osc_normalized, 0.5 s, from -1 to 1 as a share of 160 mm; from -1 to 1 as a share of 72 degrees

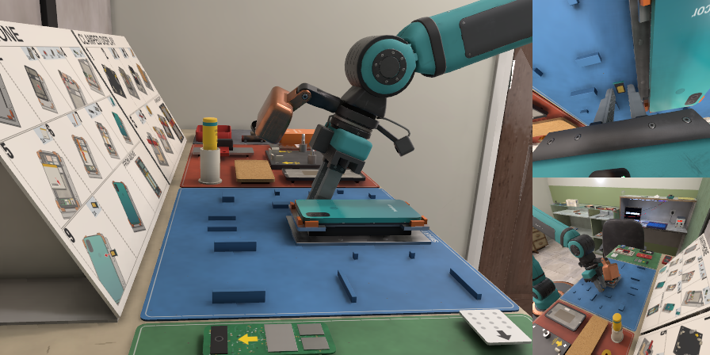R 611 5 15, 36 0 -93, -1 100 0, 23. Camera 751 679 240, -9 -96 -26, -100 8 3

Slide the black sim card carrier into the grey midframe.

[-0.098, -0.004, 0.090, -0.004, 0.207, 0.000, 0.58]
